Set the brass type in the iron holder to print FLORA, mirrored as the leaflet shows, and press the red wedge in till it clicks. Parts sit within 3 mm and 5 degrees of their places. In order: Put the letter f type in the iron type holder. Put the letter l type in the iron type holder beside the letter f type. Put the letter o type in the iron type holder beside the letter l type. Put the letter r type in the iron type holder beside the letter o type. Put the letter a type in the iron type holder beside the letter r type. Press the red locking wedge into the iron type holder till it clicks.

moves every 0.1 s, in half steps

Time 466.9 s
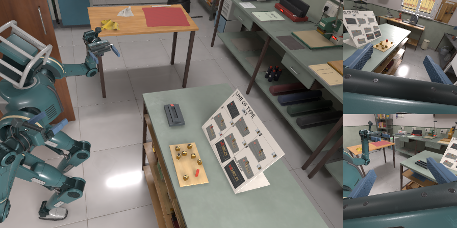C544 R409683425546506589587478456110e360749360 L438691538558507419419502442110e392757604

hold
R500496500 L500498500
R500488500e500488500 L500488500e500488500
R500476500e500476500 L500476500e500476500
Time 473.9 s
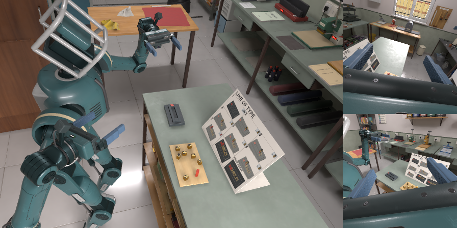C544 R470636381556506582581478446110e414701322 L512643490548507413412502452110e474710561

L507516495503500503460
L515540489511500506460
L525566481516500510460
L534586475522500513460
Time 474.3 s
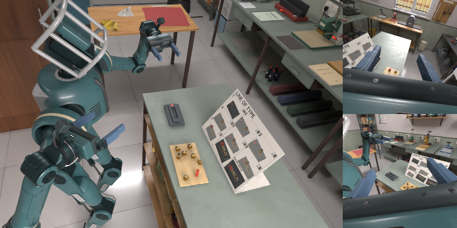C544 R470636381556506582581478446110e414701322 L515651488548515413412502452074e472711561

L539598472526498514466
L539604472527498516500e497512493
L539606472527500516500
L539606470527500516500
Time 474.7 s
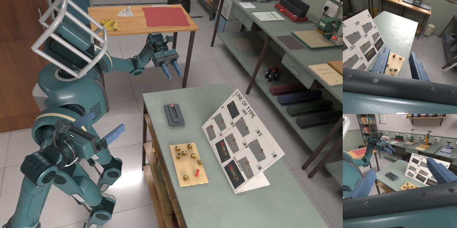C544 R470636381556506582581478446110e414701322 L524672482545536418412501452040e472714560

L539604470528500514500
L539604472527498516500
L539604472527498516500
L539606472527500516500
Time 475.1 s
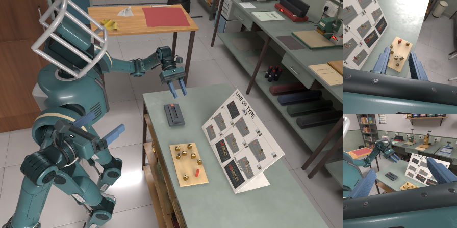C544 R470636381556506582581478446110e414701322 L532695475540556428412501452040e474715556

L539604472527500516500e525512462
L539604470528498514500
L539602470526498514500
L539602472525500516500
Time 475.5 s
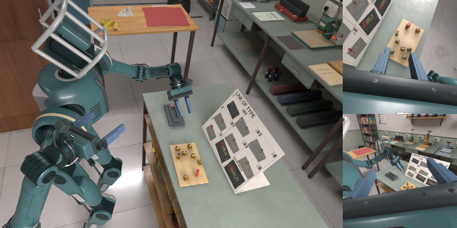C544 R470636381556506582581478446110e414701322 L540717469533573441413501452040e480717548

L539602474527500516500
L537604473528498514500
L535602473526498514500
L527590479518500510500
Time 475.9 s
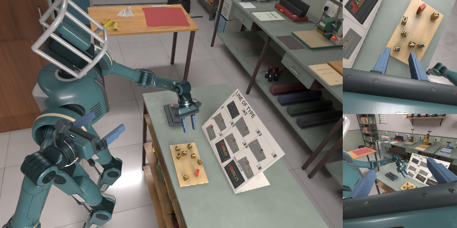C544 R470636381556507582581478446110e414701322 L548738463524586456413500451040e486718537

L519576486513500507500
L510550494
L505526497502498500500
hold
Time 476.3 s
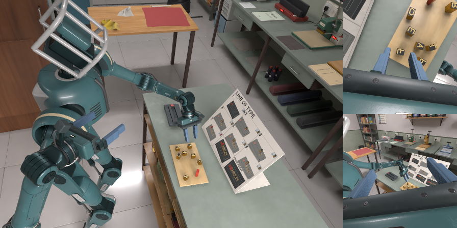C544 R470636381556507582581478446110e414701322 L551750461522590461413500451040e487719533

L500502500500500500500
hold
hold
L498508498500500500491
L497520495
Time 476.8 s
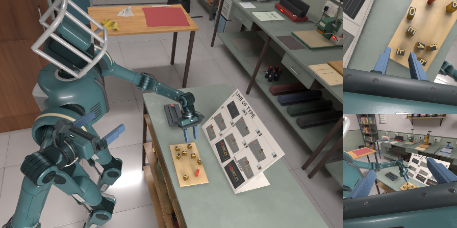C544 R470636381556506582581478446110e414701322 L551751461522590462413500451035e486719533

L495534495500502500500e490518492
L495538495
L497536497
L500526500
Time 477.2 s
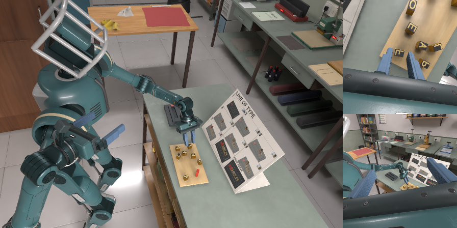C544 R470636381556506582581478446110e414701322 L550758460521590461412500452031e484723531

L500514502
L500504500
hold
L500500500500500500469
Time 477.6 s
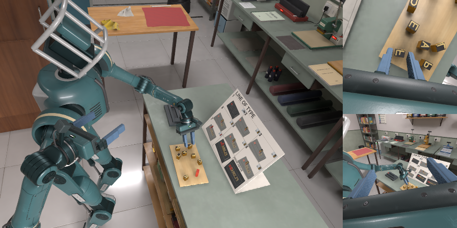C544 R470636381556506582581478446110e414701322 L550760460521590461412500452031e484723531

hold
hold
hold
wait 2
L500492500
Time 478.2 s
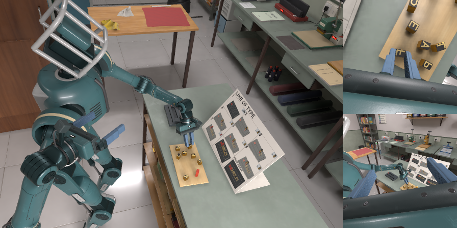C544 R470636381556506582581478446110e414701322 L550760460521590461412500452020e484723531

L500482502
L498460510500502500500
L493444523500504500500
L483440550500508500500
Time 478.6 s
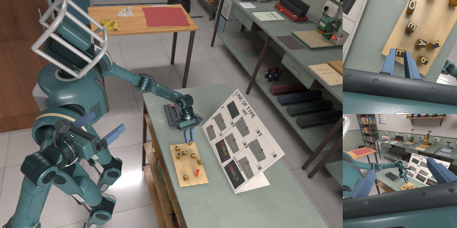C544 R470636381556506582581478446110e414701322 L549753462521590461412500453020e485721534

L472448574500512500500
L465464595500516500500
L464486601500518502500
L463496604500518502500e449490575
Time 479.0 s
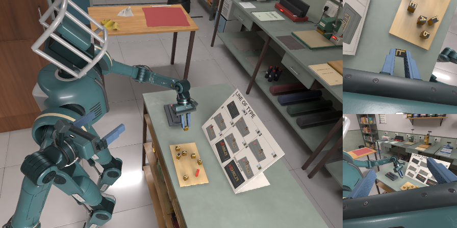C544 R470636381556506583581478446110e414701322 L543745480517590459407501462020e479717549

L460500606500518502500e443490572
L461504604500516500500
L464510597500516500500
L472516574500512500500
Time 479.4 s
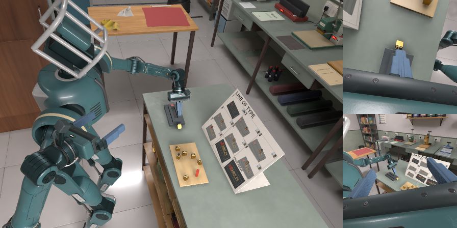C544 R470636381556506582581478446110e414701322 L535746502512590457403500474000e466714564

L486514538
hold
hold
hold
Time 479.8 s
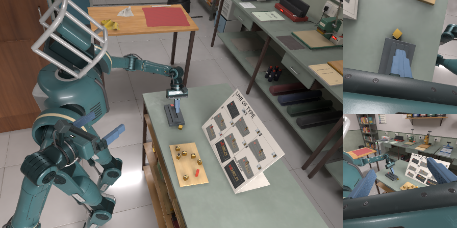C544 R470636381556506582581478446110e414701322 L533747506511590457403500476000e463713567

L501500496502504500529
L503500488504510501500
L508500473508524502500
L513504458514538503500
